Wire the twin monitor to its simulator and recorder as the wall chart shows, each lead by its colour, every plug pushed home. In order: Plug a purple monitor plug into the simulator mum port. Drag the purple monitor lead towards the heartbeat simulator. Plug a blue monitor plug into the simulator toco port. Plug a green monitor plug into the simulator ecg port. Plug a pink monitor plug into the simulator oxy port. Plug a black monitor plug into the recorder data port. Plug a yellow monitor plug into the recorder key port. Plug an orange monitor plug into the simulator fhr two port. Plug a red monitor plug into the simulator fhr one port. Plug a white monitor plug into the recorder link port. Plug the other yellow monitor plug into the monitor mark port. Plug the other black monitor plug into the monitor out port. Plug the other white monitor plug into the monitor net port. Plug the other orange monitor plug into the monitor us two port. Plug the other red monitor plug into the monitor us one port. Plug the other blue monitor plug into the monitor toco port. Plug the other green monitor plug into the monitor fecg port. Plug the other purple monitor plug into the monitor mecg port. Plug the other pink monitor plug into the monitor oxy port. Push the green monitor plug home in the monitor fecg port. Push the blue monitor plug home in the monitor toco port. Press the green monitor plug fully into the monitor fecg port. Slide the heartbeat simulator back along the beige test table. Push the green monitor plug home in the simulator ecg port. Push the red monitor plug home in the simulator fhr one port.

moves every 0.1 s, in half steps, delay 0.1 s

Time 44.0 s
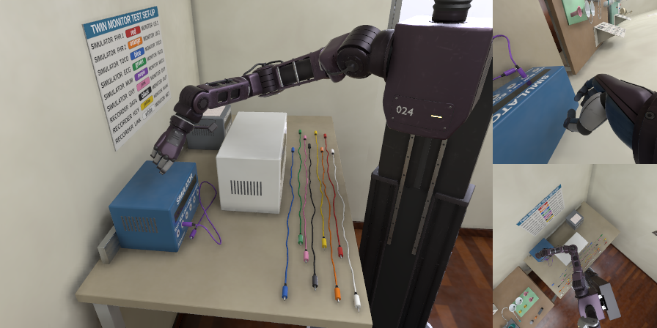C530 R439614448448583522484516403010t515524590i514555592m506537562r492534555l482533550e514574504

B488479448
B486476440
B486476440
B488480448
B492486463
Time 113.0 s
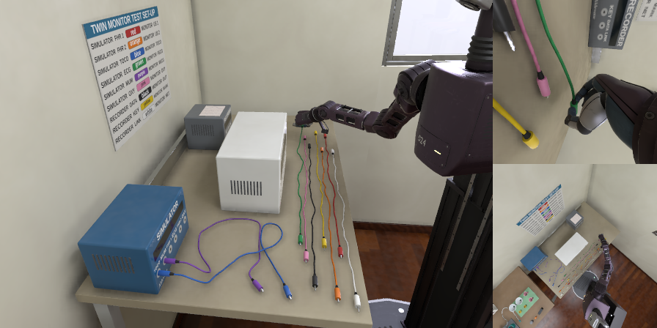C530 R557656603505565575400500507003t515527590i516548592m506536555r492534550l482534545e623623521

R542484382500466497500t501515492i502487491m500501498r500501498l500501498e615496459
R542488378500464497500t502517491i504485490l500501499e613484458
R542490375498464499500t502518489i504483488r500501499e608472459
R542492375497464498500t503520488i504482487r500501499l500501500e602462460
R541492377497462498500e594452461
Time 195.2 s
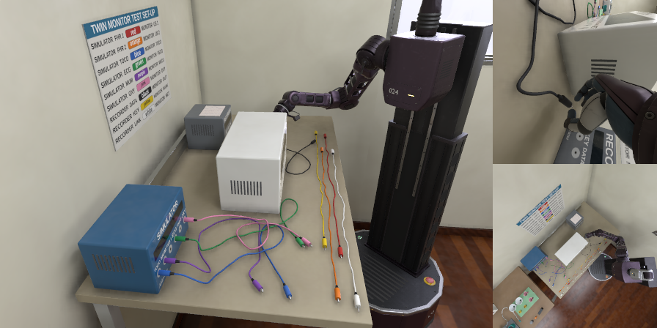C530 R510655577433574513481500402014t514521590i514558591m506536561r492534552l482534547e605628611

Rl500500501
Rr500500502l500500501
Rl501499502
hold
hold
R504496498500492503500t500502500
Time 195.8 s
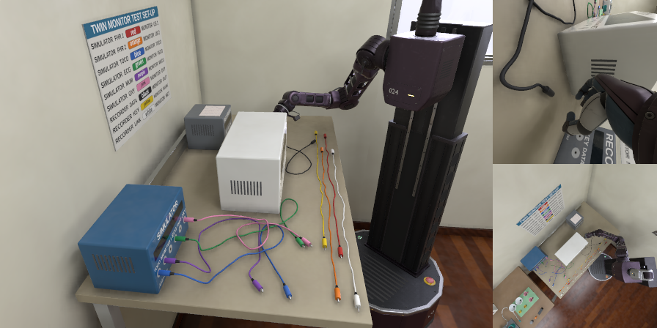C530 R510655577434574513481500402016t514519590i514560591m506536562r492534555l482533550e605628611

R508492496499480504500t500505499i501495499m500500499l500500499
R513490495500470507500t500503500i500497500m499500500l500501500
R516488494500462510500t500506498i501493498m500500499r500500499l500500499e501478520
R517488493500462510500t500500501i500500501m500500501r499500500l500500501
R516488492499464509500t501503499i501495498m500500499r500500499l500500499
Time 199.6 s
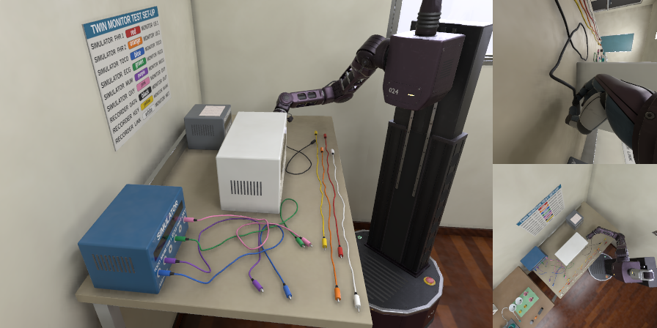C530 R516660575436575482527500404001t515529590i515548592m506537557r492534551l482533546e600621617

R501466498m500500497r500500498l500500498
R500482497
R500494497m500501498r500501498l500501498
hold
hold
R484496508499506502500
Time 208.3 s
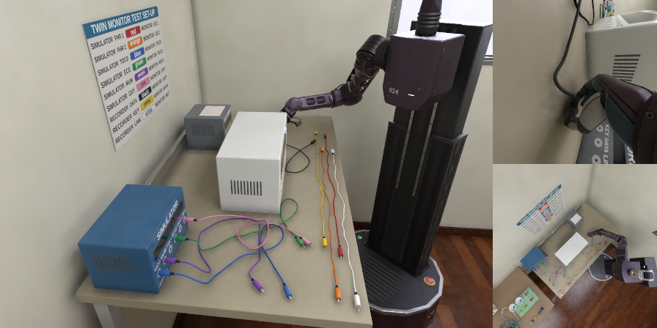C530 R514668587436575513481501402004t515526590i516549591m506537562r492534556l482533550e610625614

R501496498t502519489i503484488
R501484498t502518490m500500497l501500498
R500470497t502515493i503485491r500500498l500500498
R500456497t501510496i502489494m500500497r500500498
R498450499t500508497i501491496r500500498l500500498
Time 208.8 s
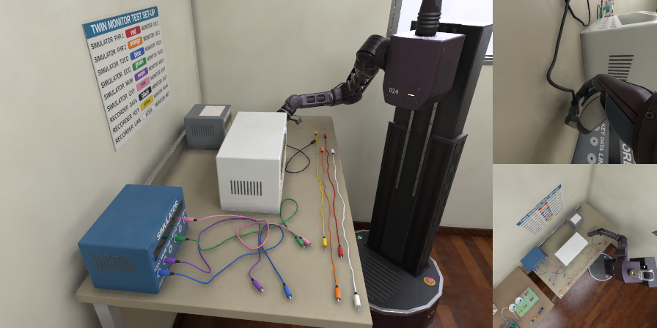C530 R514662587436576513481501402002t515528590i515548591m506537558r492534552l482533547e610623616

R500456497i502491495m500500497r500500498e499492509
R500468497r500500498l500500498
R501482498
Rm500500498r500501498l500501498
hold
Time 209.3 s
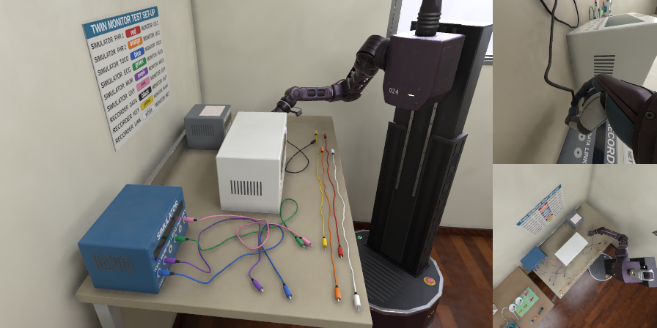C530 R514655587436575513481501402002t515528590i516548592m506537554r492534549l482533544e610621618

hold
R482496497500498503500
R463492501501498506500m500501499r499501499l500501499
R443490504503496507500
R429488506504496508500
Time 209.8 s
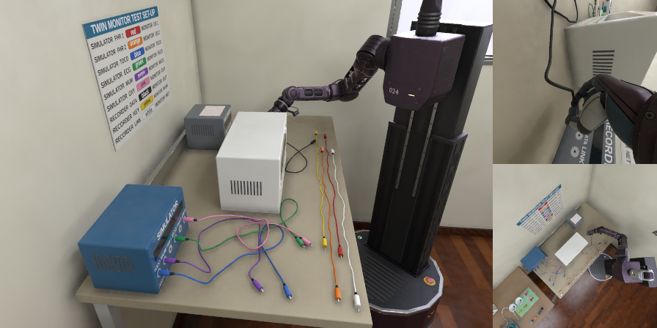C530 R508654588433573512483501401003t515528590i516548592m506538553r491535547l482535543e604621617

R415486509505496511500t501509496i501490494r500501499
R410490510505496511500t502511495i502488492
R420502509503496510500t502513494i503486491
R434518507503498507500t502515492i504485489
R455524505t502517491i504483488
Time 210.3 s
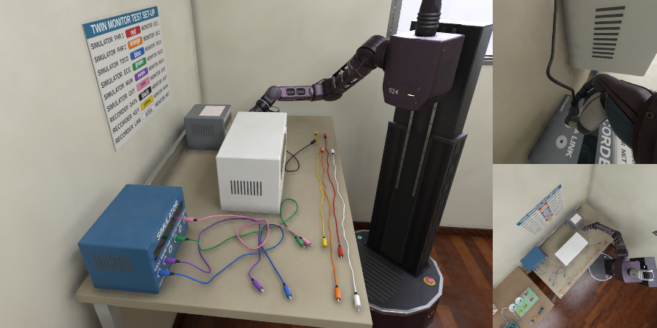C530 R486654590427568512486502401003t515528590i515548592m506538552r491536547l482535543e585619614

R472522502t502519489i504482486
R487514501
Rt501515493i503485490
R501500498t500510496i502489493m500500499l500500499
Rt500507497i501491494
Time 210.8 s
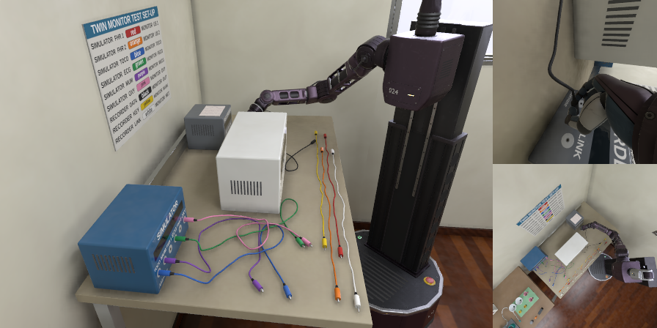C530 R482657591427567512486503401002t515528590i516548592m506538552r491536547l482535542e582620611

Ri501491494
Rm500500501l500500501
hold
R497498500501498496500
R490496503501498488500
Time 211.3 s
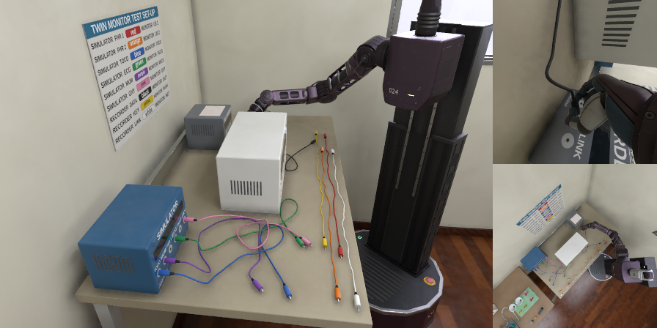C530 R482657591428568512486503401003t514528590i516548591m506538553r491536547l481535543e581620611

R485496504500498486500
R486498500
R488500496
R492502494
R491500496
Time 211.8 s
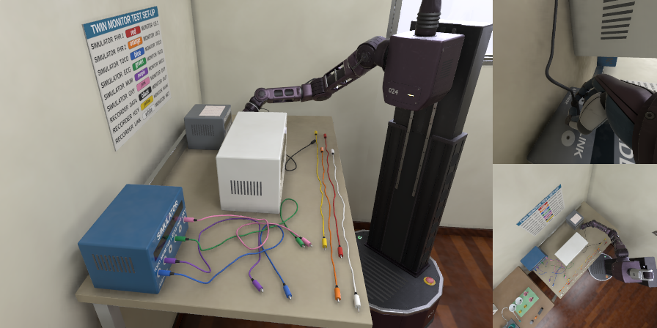C530 R479658591432573511488504401003t514528590i516548591m506538553r491536547l481535543e575617610

R493498500
R492496501
R490496503t501509496i501490494
Rt502511496i502488493
Rt502513494i503487491
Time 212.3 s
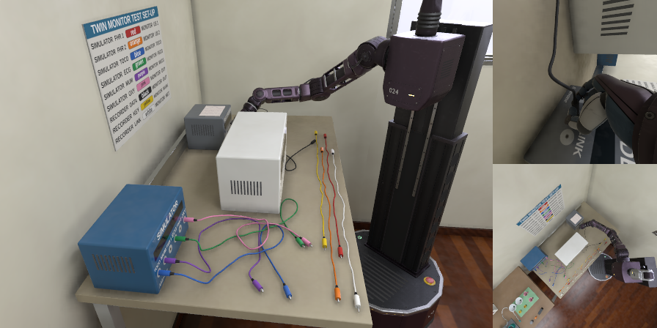C530 R477657591432573511488504401003t515528589i515548591m506538553r491536547l481535543e573617609

R494498501t502515493i504485490
Rt502516492i504483488
R496498502t502518490i505482486
hold
Rt502518491
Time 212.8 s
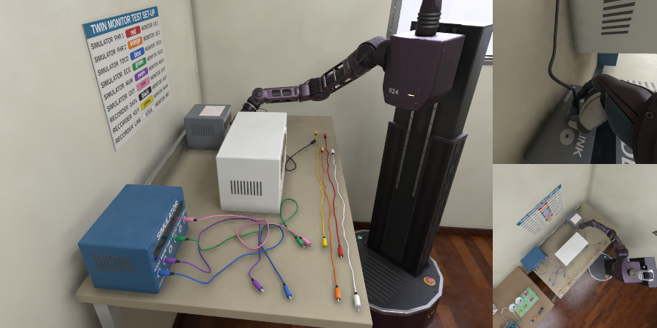C530 R477658592432573511488504401002t516529589i515548591m506538553r491536547l481535543e573616609

R498498503501500506500
R496500502501500508500
R493498503502502511500
R492498504505502511500
R492496504515500506500
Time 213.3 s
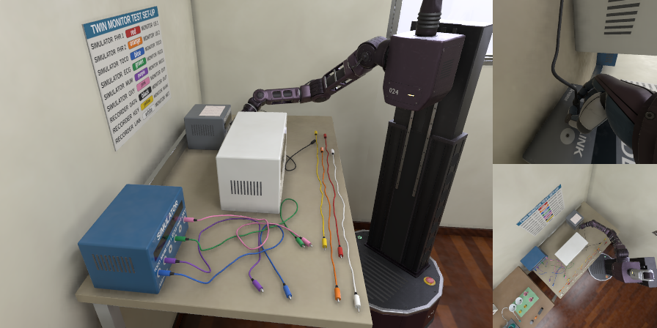C530 R476658592428568512488505401001t515530589i515548591m506538553r491536547l481535543e574618608

R492496501529500501500
R492496501537502497500
R492494501540502496500
R490494500541500495500t502516492
R490494500533500494500t501515493i504482487
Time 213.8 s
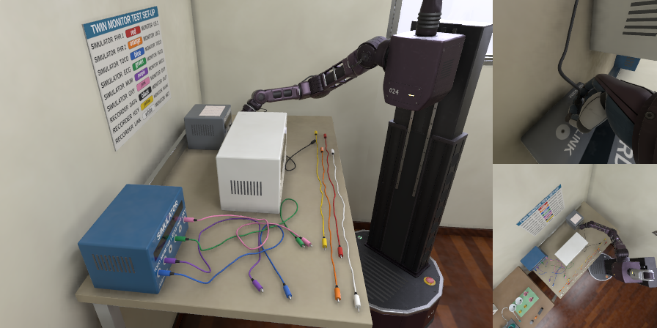C530 R475659593430564532489535407000t517534588i516543588m506538552r491536547l481535543e571613611

R494488498507500500500t500514491i503486491
R494488498479500505500
R490488500465502507500t500515490i503485490
R489488502463502508500t500516490
R489488502460500508500i503484489
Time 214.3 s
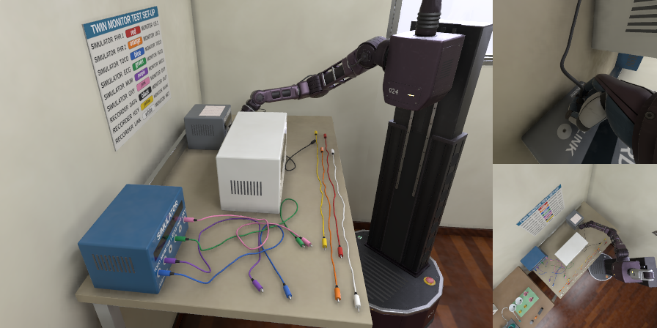C530 R475659593429566524488522403000t518534589i517542589m506538552r491536547l481535543e572614610

R489488502465500507500t500516489
R488488499490500503500t501517488i504483488
R490486497514502500500i504483487
R491486499503502502500t501518487
R496486499482500504500t501519487
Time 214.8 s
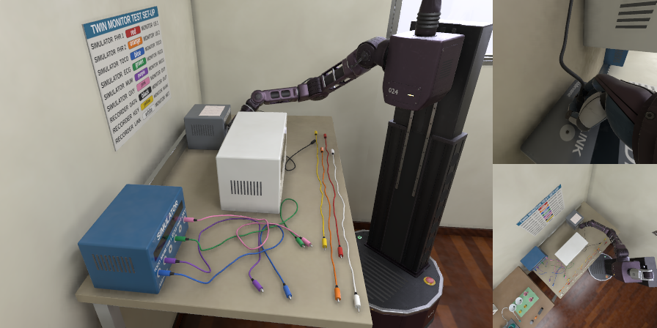C530 R474659593428567518487513402000t517534590i516541590m506538552r491536547l481535543e572616609

R500488497480500503500
R502488497i504483486
R503488495t501519486
R506488495499500502500
R506488495i504482485
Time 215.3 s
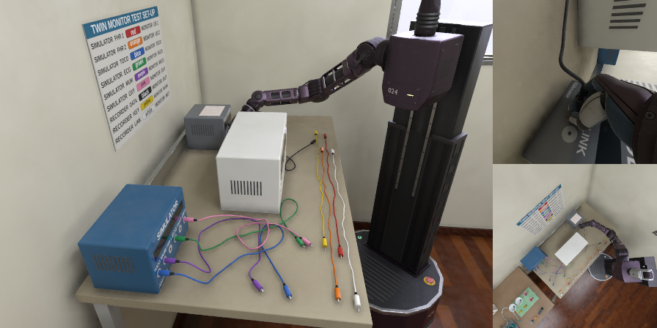C530 R474659592427567512487504401000t517534590i516541591m506538553r491536547l481535543e573617608

hold
Rt501520485
Ri504482484
hold
R503490500t500514490i503489490m500499502r500500501l501500501
R502490501t498501498i500503497m500498506r500498505l501498504
Rt497491500i498513500m500499506r500499505
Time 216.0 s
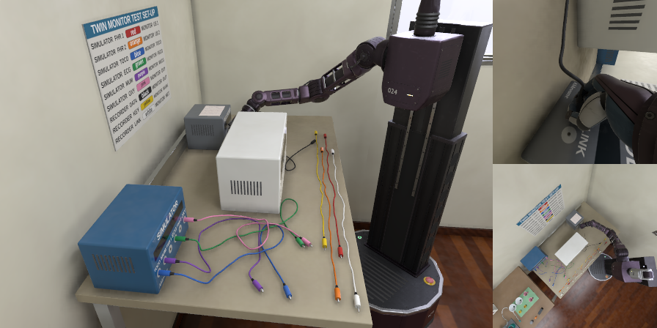C530 R474659592427567512488504401000t517534591i516541591m506537554r491536547l482535543e573618608

R503488500t497490501i498514501r500498506
R503478500t497490501i498512500m500500504r500499504l500500501
R508474499t499495499m499500505l500500501
R514464498t500499499i500501500m500500503r500500502l500500501
R521458495i500498500l500500501
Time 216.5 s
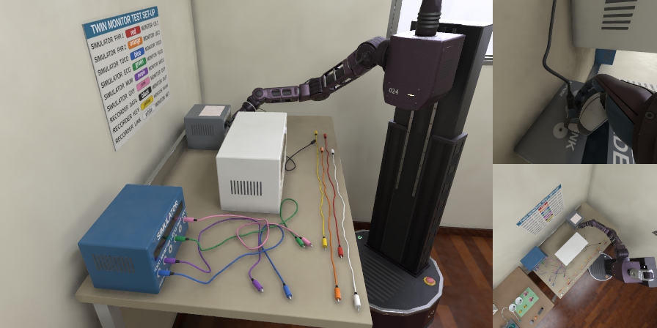C530 R475653592427567512487504401011t514523591i514557592m505536562r492534555l482533547e574615611

R525460496l500500501
R523470495l500500501
R514484498l501500501
Rl501500502
hold
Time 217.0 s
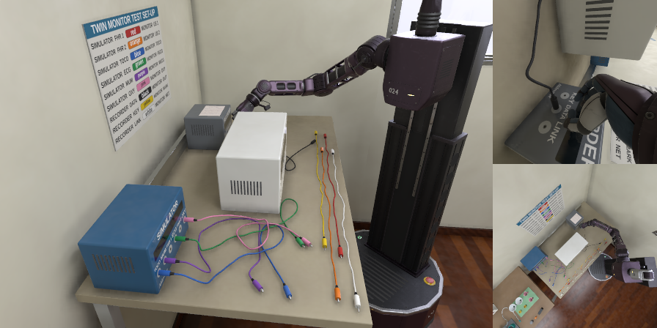C530 R479646592427567512487504401009t514524590i514555592m506536562r492534556l482533549e578613615

hold
R507514493512502501500
R511530491522502501500t500503499i500496499r500500499l500500499
R511538491523502499500t500501500i500499500r500500499l500499500
R507538493516502499500t501505498i501495498m500500499l500500499
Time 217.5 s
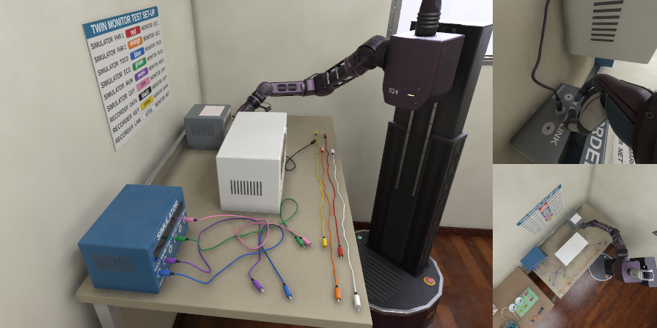C530 R480650591427566519487513402007t514525590i515553591m506536562r492534555l482533550e579614615

R506534495t500500501i500500501m499500500r500500501l500500501
R504526498503500500500t500502499i500496499m500500499r500500499l500500499
R501514498t500499501i500502501m500500501r500500501l500500501
hold
hold
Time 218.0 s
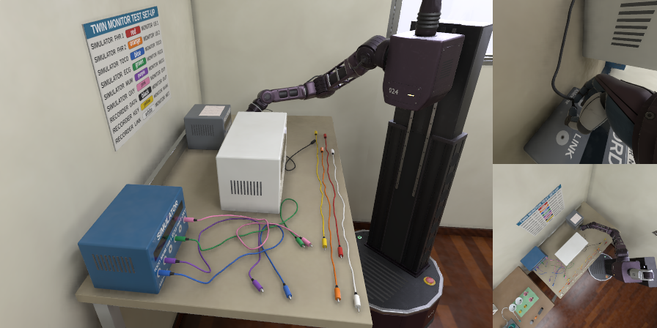C530 R481657591427565523486519403005t515527590i515552591m505536562r492534555l482533550e579615614

hold
hold
hold
R501496498r500500499
hold
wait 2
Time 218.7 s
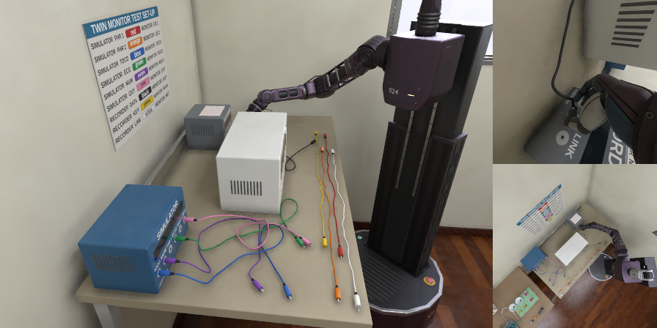C530 R481657591427565523486519403006t515526590i515553592m505536563r492534555l482533551e579615614

Rt500504500i500495500
hold
Rt500504500i501495500
Ri501495500
Rt500502500i501495500
Rt499503500i500495500
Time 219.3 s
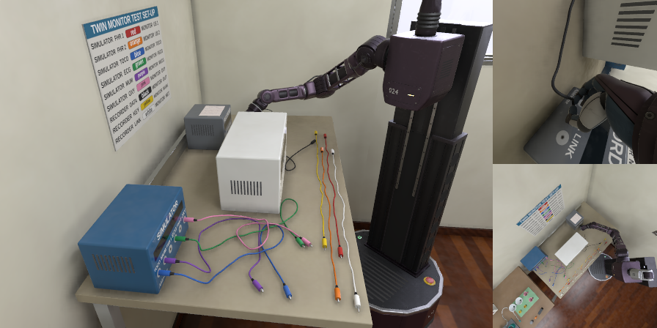C530 R481657591427565523486519403000t515531591i516546592m505536563r492534555l482533551e579615614

Rt500501499i500498499l500500499
R501500498t501506497i501493496m500500498r500500499l500500498
Rt501510494i502490493m500500497r500500497l501500498
Rt501511494i502489493l501500498
R500500500t501510495i502490494m500500497r500500498l501500498
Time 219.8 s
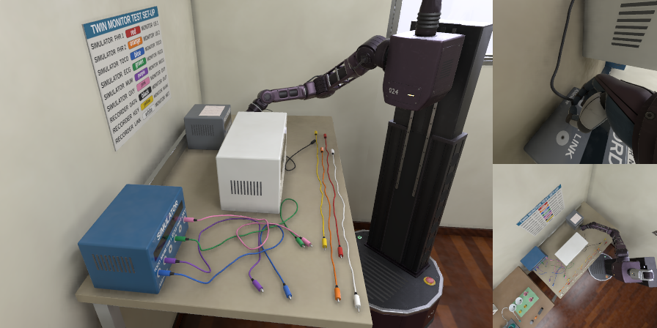C530 R481657591427565523486519403000t515531591i516545592m505536560r492534553l482533548e579615614

R497500500t501506497i501493496m500500497r500500498l501500498
R493500500496500502500t501505498i501494497r500500498l500500498
R489500502489500502500t501506497i502493496m500500497r500500498l500500498
R487500501494500501500t500508496i501492495r500500498l500500498e490496497
R487502501513500499500m500500497r500500498
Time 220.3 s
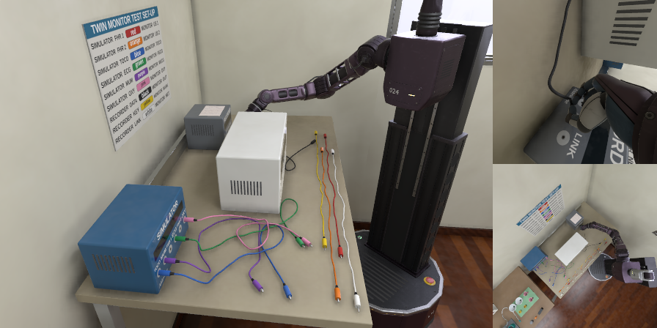C530 R480657591427565520486514402000t515530590i517545592m506536556r492533550l482533545e578616614

R487502501t501510495i501490494r500501498l500501498
R486500502494500501500m500501498
R483500503486500502500t500511494i502489494
R482500502499500502500m500501499r500501499l500501499
R482502502509500501500
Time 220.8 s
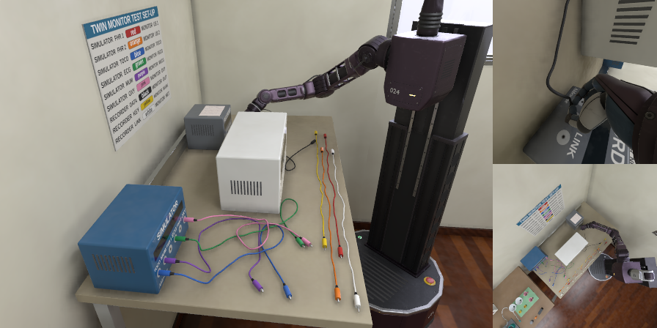C530 R480657591427565521486516402000t516530590i516545591m506537553r492534548l482534543e577615614

R483504503
hold
R482504504t500512495r499501499
hold
R482500502
R482498502
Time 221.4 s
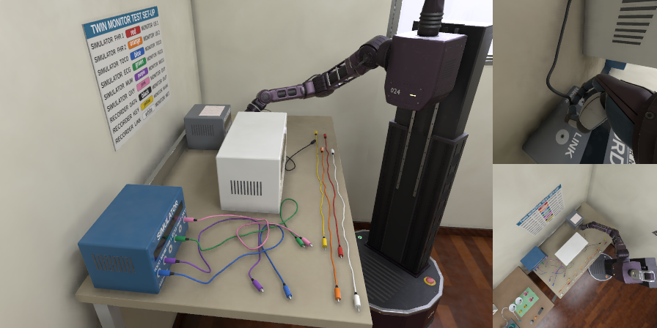C530 R480657591427565522487518403000t516530590i517545591m506538553r491536547l482535543e577614614

R482500502
R484502501500502500500
R489502502
R494502501
R497502500
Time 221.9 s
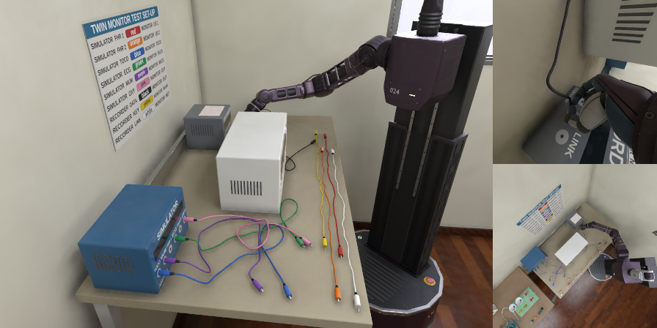C530 R479657591427565523486518403000t516530590i517545591m506538553r491536547l482535543e577614614

R498502499
hold
hold
R499502502t500509496i501492496
R502502504t500503499i500497499
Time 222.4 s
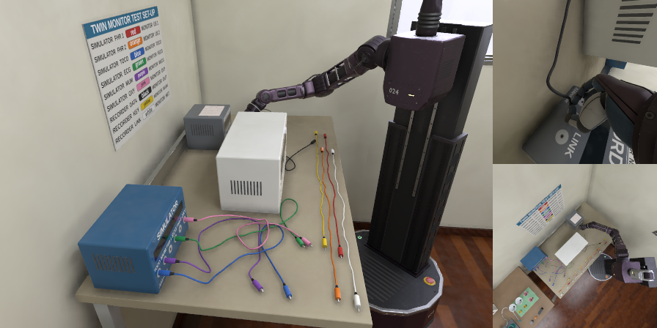C530 R479657591427565523486518403000t516530590i517545592m506538553r491536547l482535543e577614614

Rt500499500i500501500
R502500501t500496500i499503499
R502486501t501494500i500504499
R504472498t500496500
R512460496t500499500i499502500
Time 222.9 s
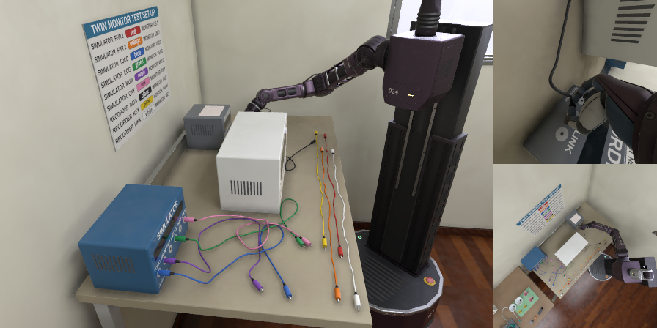C530 R480654592427565523486518403005t516526590i517550591m506538553r491536547l482535543e578613616

R519452494i499503500m500499502r500500501l500500501
R523458495t499500500i499502500m500499506r500499505l501498502
R522468493t499500500m500498506r500499504l500498504
R513482495i499500500m500500505l500499503
Rm500500504r500498503l500500502
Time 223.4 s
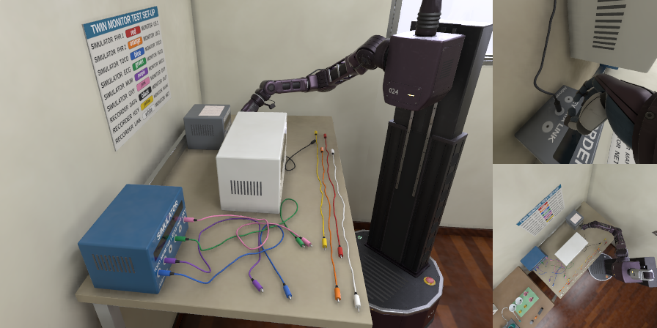C530 R485645591427565523486518403005t515526590i515552591m506536559r491535551l482533546e582610620

Rl500501503
R501500498r500499503
R501502498i500501500l501500501
R491516499m500501501l501500501
R480532498502498501500r500501501
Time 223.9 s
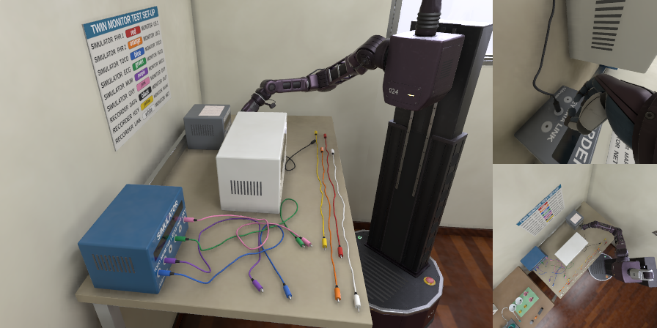C530 R484647591427565523486518403006t515526590i515553591m506536562r491533554l482534549e581610619

R477540498l500500501
R484542498l500499501
R491536499
R498528499
R501516498
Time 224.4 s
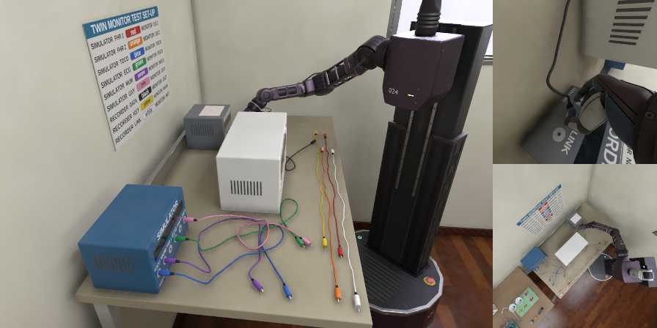C530 R480656592427564523487519403006t515526590i515553591m506537562r491534555l482533550e578613615

hold
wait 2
Rt499504500i500495500
hold
Rt500504500i501495500
Ri500495500
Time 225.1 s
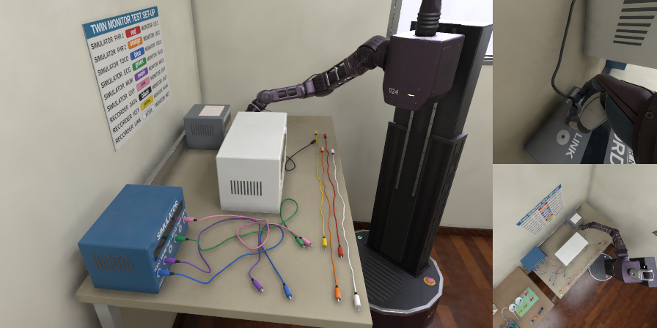C530 R480657592427564523487519403001t514529590i515549592m506537562r491534555l482533550e578614615

Rt500502500i500495500
Rt500498500i500499500
Rt501502498i501497498m500500499l500500499
Rt501507496i501494496m500500497r500500498l501500498
Rt501510495i502491494
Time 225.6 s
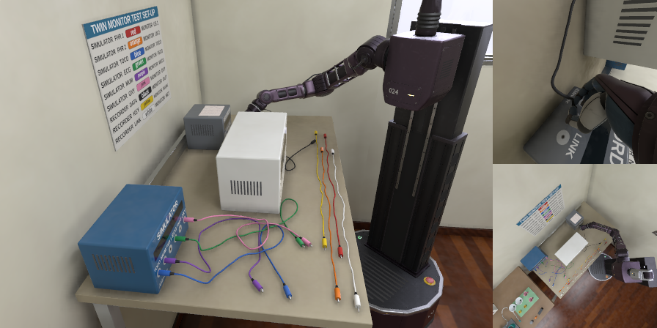C530 R480657592427564523487519403000t515530590i516546592m506537561r491534555l482533549e578614615

Rt501510495i502490494m500500497r500500498l501500498
Rm500500497r500500498l501500498
R498498499r500500498
R496498499497500500500t501511495m500500497r500500498l500500498
R494498498489500502500r500500498l500500498
R493498500494500501500
